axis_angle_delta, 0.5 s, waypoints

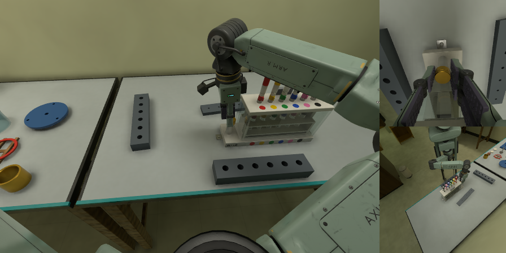R 654 102 95, 7 -16 -99, 90 43 0, 27. Base. Head 26 46. Camera 228 36 482, 62 30 -72, 44 -90 0

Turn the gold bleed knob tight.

position: -0.2 -0.2 0.0; rotation: 0.02 0.02 1.00 3.1; gripper: 3.2
base: 0.0 0.0 0.0
